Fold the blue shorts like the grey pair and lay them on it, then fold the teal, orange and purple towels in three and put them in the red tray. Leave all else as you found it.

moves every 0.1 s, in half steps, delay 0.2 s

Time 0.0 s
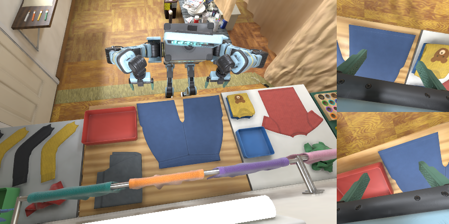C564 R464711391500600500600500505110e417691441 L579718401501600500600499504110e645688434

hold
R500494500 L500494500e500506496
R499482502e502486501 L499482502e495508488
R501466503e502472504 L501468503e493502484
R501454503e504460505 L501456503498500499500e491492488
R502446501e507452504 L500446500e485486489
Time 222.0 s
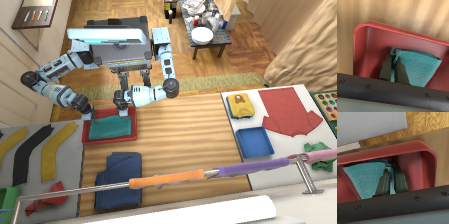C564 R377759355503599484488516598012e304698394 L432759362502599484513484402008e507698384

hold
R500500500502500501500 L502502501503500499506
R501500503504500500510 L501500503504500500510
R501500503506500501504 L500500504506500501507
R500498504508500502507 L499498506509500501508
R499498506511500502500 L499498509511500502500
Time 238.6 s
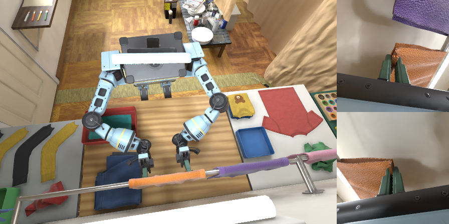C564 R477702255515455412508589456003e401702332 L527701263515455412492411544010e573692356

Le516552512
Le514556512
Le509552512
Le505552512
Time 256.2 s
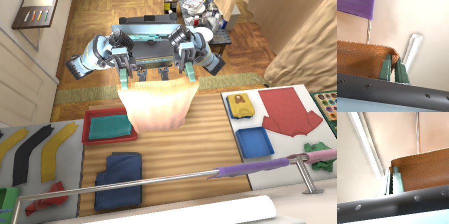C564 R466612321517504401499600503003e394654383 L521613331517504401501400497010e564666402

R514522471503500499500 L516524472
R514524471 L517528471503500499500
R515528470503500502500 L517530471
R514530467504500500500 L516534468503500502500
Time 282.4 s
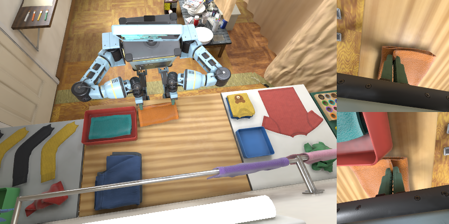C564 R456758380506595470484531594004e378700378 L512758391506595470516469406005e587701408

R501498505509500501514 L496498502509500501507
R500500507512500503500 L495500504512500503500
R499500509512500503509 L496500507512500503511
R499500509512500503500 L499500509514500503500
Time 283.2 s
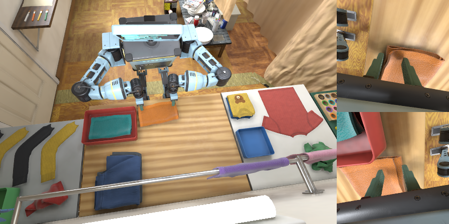C564 R456758383503599485483515597041e379699377 L511758394502599485517485403041e587701409

R497504512506500501505 L497504512506500501505
R499508509 L498508508502500501500
R501512505497500501500 L498510503497500501500
R502518501491500499500 L498516499492500498500
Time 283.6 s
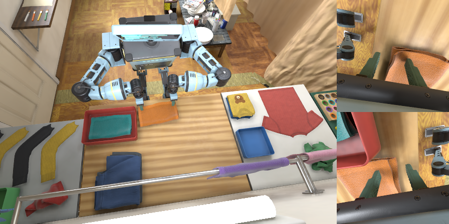C564 R456759386502600491483509598056e378700378 L511759396502600491517491402056e587702409

R501522498489500498496 L500520496490500497496
R500520496492500498500 L500516496492500498500
R500512496494500499500 L501512498494500499500
R499508497
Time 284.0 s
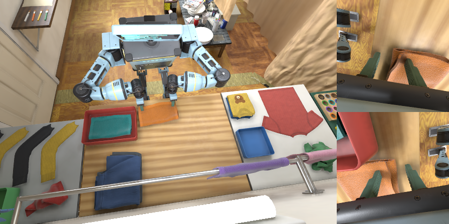C564 R456762386502599485483515597052e379702377 L511762396503599485517485403052e587703408

hold
hold
hold
hold
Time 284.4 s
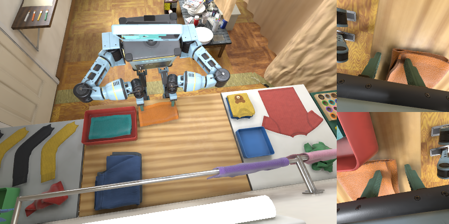C564 R456763386503599483483517597052e379702377 L511762396503599483517483403052e586704408

hold
R499508497498500499496 L501508498500500500496
R500508496 L502508497497500501500
R501508491496500500493 L502506492496500500494
R502508489496500500500 L503508490
R501508491496500500494 L503506490497500498494
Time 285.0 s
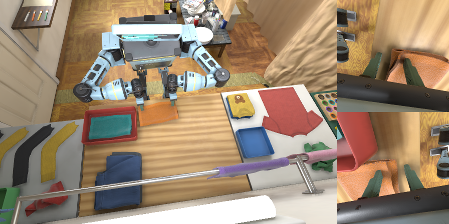C564 R456763386503599483483517597049e379703378 L511762396503598483517483403049e587704408

R502508489494500499500 L503506488494500499500
R502506489496500500493 L502506489496500500495
R501506487496500500500 L503506488496500500500
R501506491497500498495 L503506490496500500495
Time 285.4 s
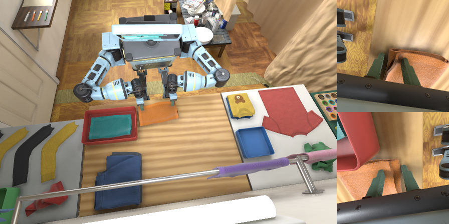C564 R456763385503598480483520597038e379703377 L511762395503598480516480403039e586704408

R501506491497500498500 L503506490496500500500
R500504493496500500494 L502504492497500498492
R501504491 L503504490497500498500
R500504493497500501494 L502504492498500499494
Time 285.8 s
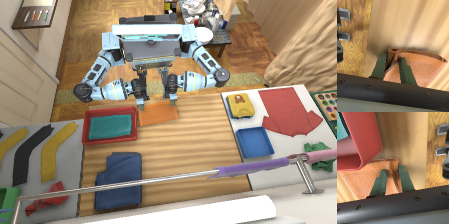C564 R456763384504597478484523596027e379703377 L511762393503597477516477404029e587704408

R500504493 L504504493498500499500
R500506496498500499494 L504504493497500498493
R500504493498500499500 L504504493e500494500
R500504493497500501500 L504504493498498499493e500494500
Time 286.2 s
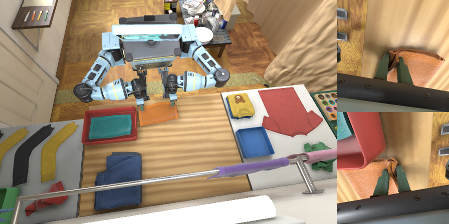C564 R457763382504597475483526595018e379703377 L511762392504597475516475405018e586704408

hold
L501506498500500500505
L501506498500500500500
hold
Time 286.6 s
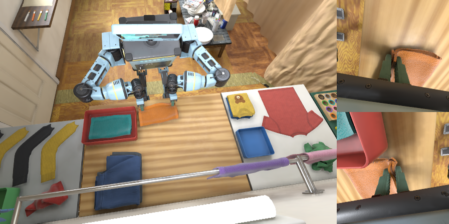C564 R457762381505596473483528595014e379703377 L511762391505596473516473405009e586703408

hold
R501500498500500500500 L501500498500500500500
hold
L501502498
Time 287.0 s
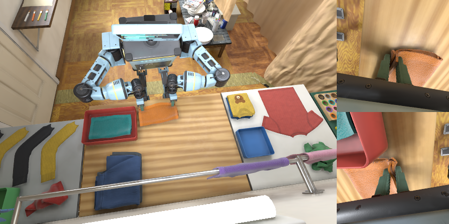C564 R457762381505596473483528595014e379702377 L511762391504596473516472405014e586703408

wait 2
R499502497500500500493 L501502498500500500493
R500502496500500500493 L500502496500500500493
R500502496500500500495 L502502497500500500495
R499504497502500501495
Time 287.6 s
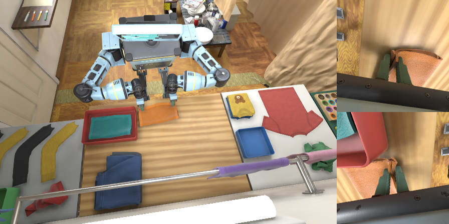C564 R457762381505596473483528595011e379702377 L511762391504596472516472405010e586703408

L501504498
hold
hold
hold
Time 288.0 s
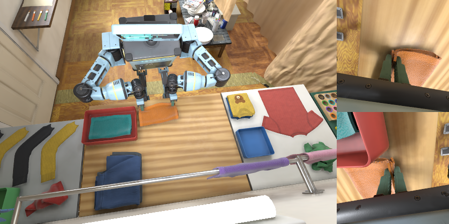C564 R457762381505596473483527595009e379702377 L511762391504596472516472405008e586703408

hold
R499496497 L502496497503500499500
R499486495 L501486494
R500476493 L502476492
R501470491 L502468489
R501462487502502501500 L503460488503498499500
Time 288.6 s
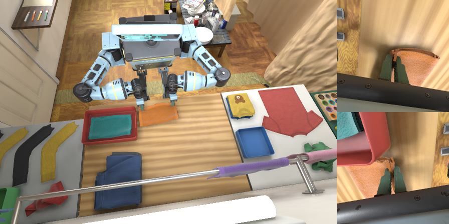C564 R457760380505596473483527595008e379702377 L511760390504596473516473405008e586702408

R503454483503502502500 L503454483504498500500
R504448477504500500500 L505448475504500500500
R504444472504500500500 L505446471504500500500
R506442466506500501500 L506444466506500501500
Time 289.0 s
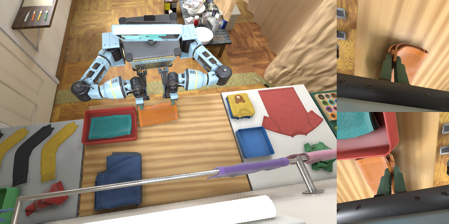C564 R458751377504597475484525595008e379697377 L512751387504597475516475405007e587697408

R505442464508500502500e507462500 L507444465508500502500
R507442460508500502500 L509444461508500502500
R508442458508500502500 L508446458506500501500
R506446457506500501500 L507448456507500500500e487466495
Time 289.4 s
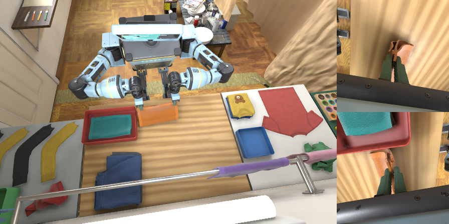C564 R459739370503598480483520597008e380690377 L513739379503598480517480403007e587691408

R507448456504500500500 L508448454506500501500e485468494
R506450453504500500500 L508448454504500500500
R507450451506500501500 L508450454504500500500
R509446452 L509446452504500500500
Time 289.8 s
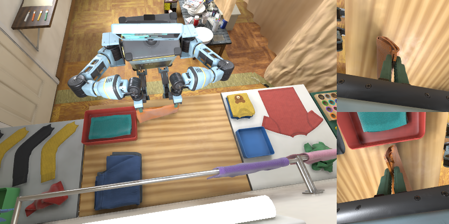C564 R460728360503599485483515597008e382684377 L515727370502599485517485403007e585684408

R507448456503500502500 L508448454
R503442455 L504444456502500501500
R497438457503500499500 L497438457502500501500
R489438459e511466504 L489438459503500499500e458456490
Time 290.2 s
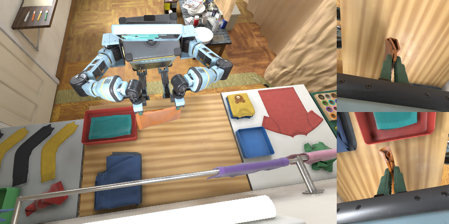C564 R462716350502599488483512598008e387680376 L517716359502599488517488402007e581680406

R480444463502500501500e506458510 L482444462e454446492
R472460468e496462511 L474460469e456458493
R468478472e487478511 L469478473e456476489
R460490473 L460490473
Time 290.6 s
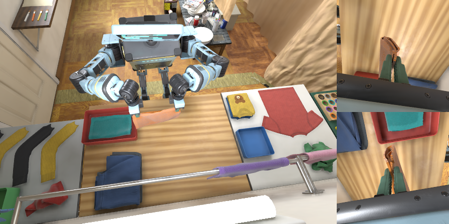C564 R459703342502599490483510598008e391672376 L514704351502599490517490402007e572671403

R450492474 L451492472
R441492475 L443492474500500500500
R435494477 L437494478
R436496479 L436496479
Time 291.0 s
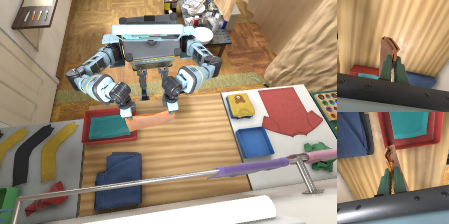C564 R450701336502599490483510598008e386670378 L505701345502599490517490402007e561668400

R438498483 L438498483
R443500486e465502517 L445498487
R450500490 L453498489
R462498494 L463500492
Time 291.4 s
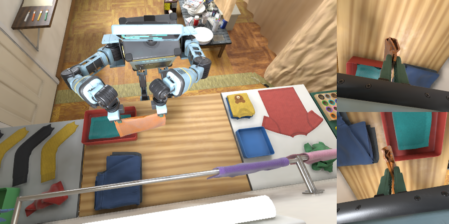C564 R437700332502599490483510598008e379672381 L491700341502599490517490402007e546667397

R472500496 L473502494
R486500497 L486500497
hold
hold
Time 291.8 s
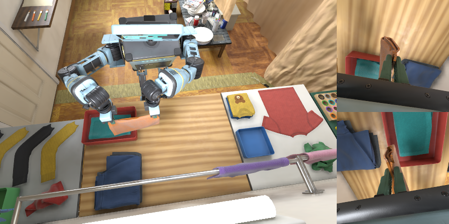C564 R429700330502599490483510598008e374673383 L483700340502599490517490402007e537667396

hold
hold
hold
hold
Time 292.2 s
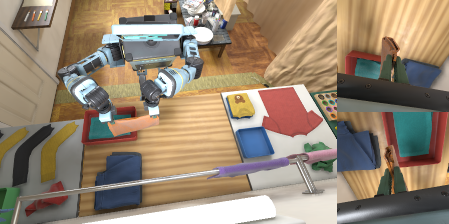C564 R429700330502599490483510598008e374673383 L483700340502599490517490402007e536667396

hold
hold
B500497500
B500493500
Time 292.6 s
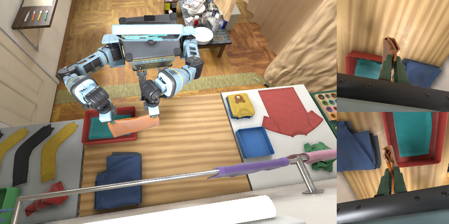C564 R429700330502599490483510598008e374673383 L483700340502599490517490402007e536667396

R496500500 B500487500
B500481500
B500475500
B500471500
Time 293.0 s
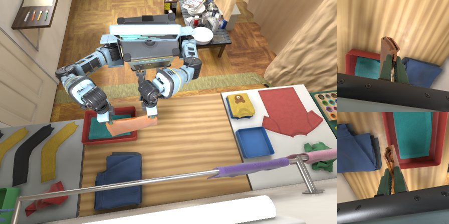C564 R425700330502599490483510598008e371673383 L480700339502599490517490402007e533667396

B500468500
B500466501
B500465501
B500464500
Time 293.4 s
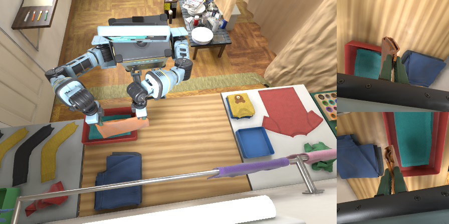C564 R413700327502599490483510598008e359673381 L467700337502599490517490402007e522667394

B500465500
B500466500
B500468500
B500472500
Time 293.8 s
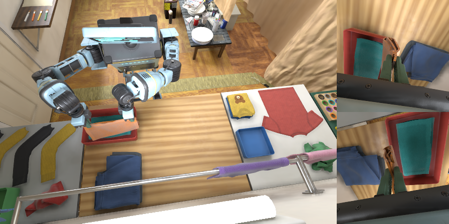C564 R397700325502599490483510598008e344673378 L452700334502599490517490402007e507667391

B500476500
B500481500
B500486500
B500492500
